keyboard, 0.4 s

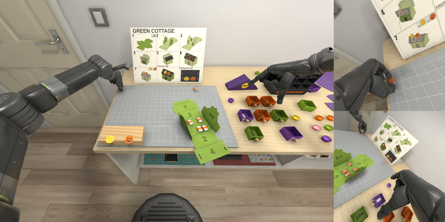R 364 311 364, -13 99 -7, -50 0 87, 72, tips 15 -12 123, 15 106 124, 6 44 75, -10 40 66, -21 39 60. L -264 466 583, 6 100 2, 18 0 -98, 12, tips 15 -27 124, 16 -65 125, 6 -43 71, -9 -40 62, -21 -39 56. Base. Head 0 45. Camera 492, 0 76 65, 100 0 0

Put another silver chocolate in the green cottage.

R> x1 L> r34 x12 thumb 0 -1 0 middle 0 0 -3 ring 0 0 -3 little -1 0 -2
